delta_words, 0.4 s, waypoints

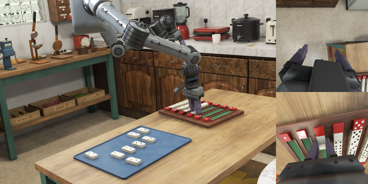R 234 575 1658, 10 99 6, -62 1 78, 26. L 248 377 2356, 39 91 14, 49 -7 -87, 94. Base. Camera 1434, -2 27 96, 100 8 0

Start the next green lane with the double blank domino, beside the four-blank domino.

R left 1 down 1 open 15 L right 0 B500500500
